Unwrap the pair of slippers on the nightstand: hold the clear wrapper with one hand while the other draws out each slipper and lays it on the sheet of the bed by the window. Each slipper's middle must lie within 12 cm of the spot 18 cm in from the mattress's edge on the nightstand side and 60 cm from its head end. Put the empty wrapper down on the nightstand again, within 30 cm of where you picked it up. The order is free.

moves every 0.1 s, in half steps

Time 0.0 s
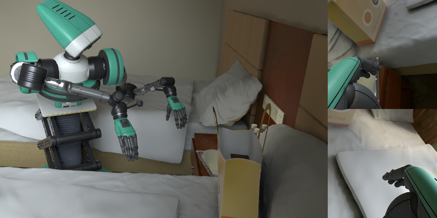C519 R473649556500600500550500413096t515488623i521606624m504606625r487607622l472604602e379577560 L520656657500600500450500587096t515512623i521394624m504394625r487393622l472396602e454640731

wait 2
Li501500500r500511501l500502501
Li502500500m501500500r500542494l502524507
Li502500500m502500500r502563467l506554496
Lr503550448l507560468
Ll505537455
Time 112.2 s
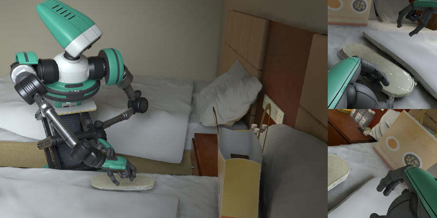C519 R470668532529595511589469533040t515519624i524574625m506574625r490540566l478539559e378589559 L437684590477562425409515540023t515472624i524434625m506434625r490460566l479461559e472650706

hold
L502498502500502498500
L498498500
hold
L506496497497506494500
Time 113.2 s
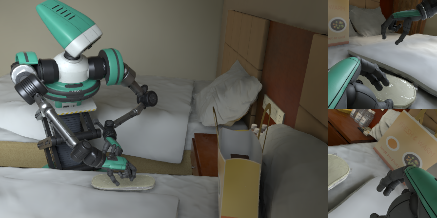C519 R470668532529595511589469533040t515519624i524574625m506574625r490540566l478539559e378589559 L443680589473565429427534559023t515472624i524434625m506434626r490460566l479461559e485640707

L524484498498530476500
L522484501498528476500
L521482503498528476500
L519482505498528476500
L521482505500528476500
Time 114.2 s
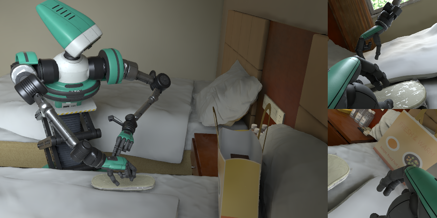C519 R470668532529595511589469533040t515519624i524574625m506574625r490540566l478539559e378589559 L454673592471578444485554583023t515472624i524434625m506434626r490460566l479461559e501616708

R497500505500496500500 L532500495501530480500
R492504511502492498500 L540508484503532481500
R489508518503488493500 L545512477503530481500
R487512520505486493500 L550512480503524483500e469558511
R485512523505486493500 L552510484502522486500e469558507
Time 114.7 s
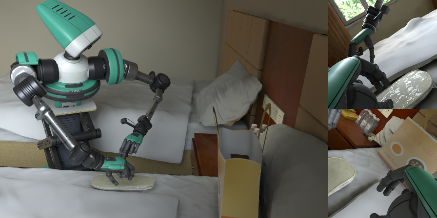C519 R469670535531594514586466538040t515519624i524574625m506574625r490540566l478539559e377591558 L463675589471583453514553584023t515472624i524434625m506434626r490460566l479461559e499620708

R484512527505484491500 L560504484502526486500
R480514529505480491500 L566494482500530486500
R481516531507478491500 L572488485500532488500
R481518531507480491500 L577482488500532490500
R480516529506480489500 L579484490499528492500
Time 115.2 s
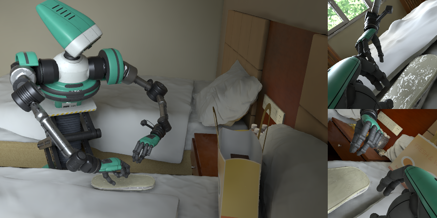C519 R464674543535590525575457551040t515519624i524574625m506574625r490540566l478539559e375596557 L482674585470587462544548576023t515472624i524434625m506434626r490460566l479461559e497629702

R482514529507480491500 L581490487497522492500
R484512527505482493500 L582506481495516497500
R489510522503486493500 L585522475492510499500
R492508511503492495500 L581536471488508504500
R497502505 L573542472487510508500
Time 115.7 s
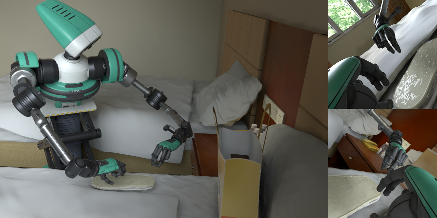C519 R460677550537587533564450558040t515519624i524574625m506574625r490540566l478539559e375602558 L504677580467585460555552566023t515472624i524434625m506434626r490460566l479461559e497635684

L551540478487512510500
L530534485488512512500
L513520492491508507500
hold
hold
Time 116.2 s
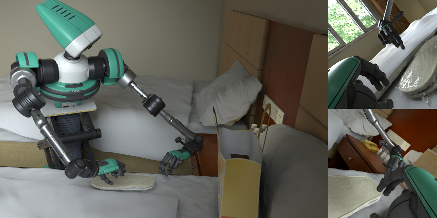C519 R460677550537586534564450558040t515519624i524574625m506574625r490540566l478539559e375602558 L511683576456578456555562556023t515472624i524434625m506434626r490460566l479461559e495636665

L500500502502500500500
hold
hold
R490500498500498500500
R477502494502496498500
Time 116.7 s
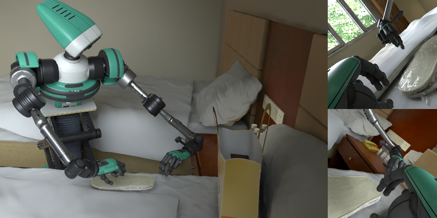C519 R459677550537586534564450559040t515519624i524574625m506574625r490540566l478539559e375602558 L511684576457579456555562556023t515472624i524434625m506434626r490460566l479461559e495636665

R466502487504496497500
R461504486504494497500
R457504486503492495500
R457504486503492495500
R457502484505494495500
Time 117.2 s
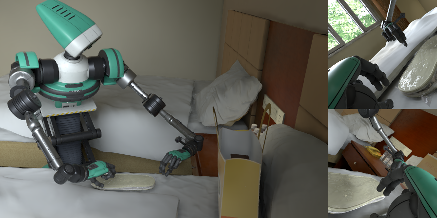C519 R450678546538584539559446560040t515519624i524574625m506574625r490540566l478539559e370604557 L511684576457579456555562556023t515472624i524434625m506434626r490460566l479461559e495636665

R459504486506494497500
R464504489504494497500
R472502492502496498500
R483500495
R494500499500498500500
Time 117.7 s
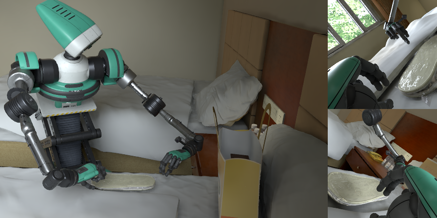C519 R441679543539582542555443561040t515519624i524574625m506574625r490540566l478539559e367607556 L511684576457579456555562556023t515472624i524434625m506434626r490460566l479461559e495636665

hold
hold
L482498513t500503500i500497500m500497500
L461496524
L441494538i500498500e498516591
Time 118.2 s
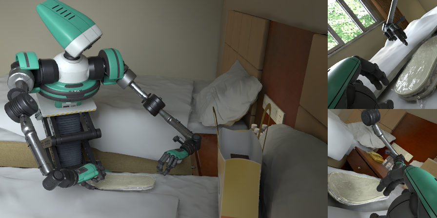C519 R441679543538582543555443561040t515519624i524574625m506574625r490540566l478539559e368607556 L508684579457579457555561556027t515474624i524432625m506432625r490460566l479461559e494638672

L430490543e497508598
L420492545e493502596
L417492541498498500500
L414496534500492500500
R500498500 L413500524500488500500
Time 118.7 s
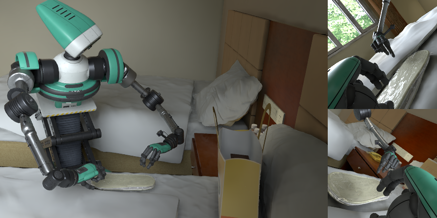C519 R441679543538582543555443561040t515519624i524574625m506574625r490540566l478539559e368607556 L487682589458579455554561558028t515475624i524432625m506431626r490460566l479461559e492638696

L409506514500486500500
L406510509500484500500
L406512507500482500500e479496544
L406512507502480500500
L406512507502480500500
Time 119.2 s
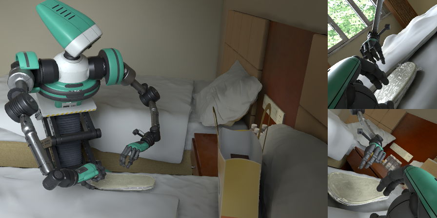C519 R441679543538582543554443561040t515519624i524574625m506574625r490540566l478539559e368607556 L463685591466580450545560566028t515475624i524432625m506431626r490460566l479461559e486637709

L406512507500480500500
L408512504500480498500
L412510504502482498500e519488493
L427506501500486500500e544476471
L443502499498490500500e559466450
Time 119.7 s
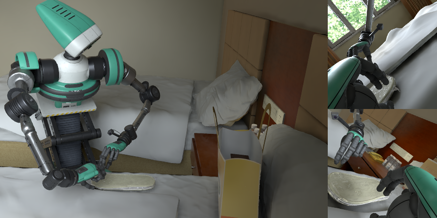C519 R441679543538582543555443561040t515519624i524574625m506574625r490540566l478539559e368607556 L440687592475580446534559573028t515475624i524432625m506431626r490460566l479461559e488636709

L464504502500492500500e551468450
L483502505500496500500e528480471
Le507494493
hold
L500500500
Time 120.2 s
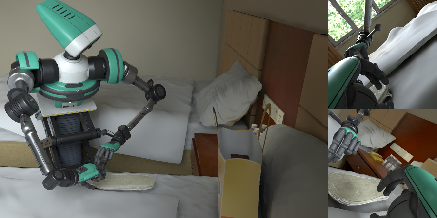C519 R441679543538582543555443561040t515519624i524574625m506574625r490540566l478539559e368607556 L436688592477581445531559574028t515475624i524432625m506431626r490460566l479461559e495631703

L500500498502504498500
L501498496503510493500
L501498492504516489500
L498498490506522485500
L498498490505526483500
